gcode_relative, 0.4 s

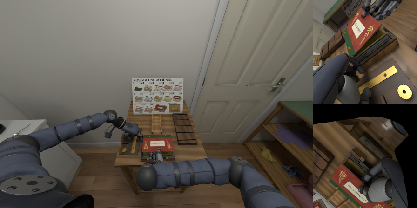R 398 101 90, 93 27 -26, -18 -28 -94, 0, tips 15 40 124, 21 52 126, 3 50 124, -13 47 121, -28 49 109. L 444 283 37, 0 0 -100, -32 95 0, 21, tips 17 -22 106, 17 -72 108, 6 -43 74, -10 -41 66, -22 -39 59. Base. Camera 132 28 632, 74 25 -63, 32 -95 0

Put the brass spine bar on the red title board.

T1 G91 G1 X0.2 Y0.3 Z-0.3
T2 G91 G1 X-0.2 Y-0.3 Z-6.4 A0.2 B0.1 C0.1 S20.9
